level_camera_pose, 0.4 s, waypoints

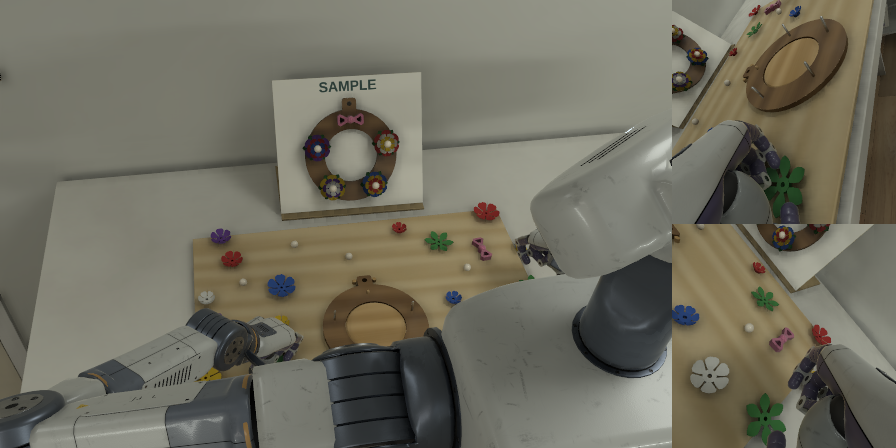R 395 956 823, 0 100 0, -50 0 86, 29, tips 16 17 107, 16 77 108, 6 44 75, -10 40 66, -21 39 59. L -72 1001 639, 0 100 0, -61 0 -79, 22, tips 16 -20 106, 17 -72 107, 6 -44 73, -10 -40 65, -22 -39 59. Base. Camera 1006, 2 71 70, 100 -3 0
R599739456500600500450500586029t500500500i500500500m500500500r500500500l500500500 L482750410500600500439500421022t500500500i500500500m500500500r500500500l500500500 B500500500

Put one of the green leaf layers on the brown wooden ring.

R599740456500600500450500586029 L482749410500600500439500421020t501499499i500502500m500500499r500500498l501499498
